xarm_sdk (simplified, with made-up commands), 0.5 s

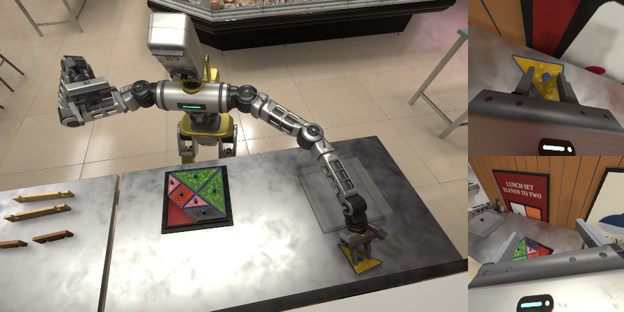R 342 -193 1307, 72 64 -26, 69 -69 20, 110. L 585 669 904, 64 28 -72, 41 -91 0, 44. Base. Camera 800 246 1782, -58 -6 -81, -9 100 -1
right.set_servo_cartesian([341.5, -192.7, 1307.3, 142.2, -70.8, 81.1])
right.set_gripper_position(850)
left.set_servo_cartesian([585.4, 668.9, 904.2, 179.9, -44.1, 24.2])
left.set_gripper_position(342)
base.move(0.0, 0.0, 0.0)

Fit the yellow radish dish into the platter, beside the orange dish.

left.set_servo_cartesian([585.2, 669.3, 904.9, 179.8, -44.1, 24.3])
left.set_gripper_position(0)
base.move(-0.1, 0.0, 0.0)
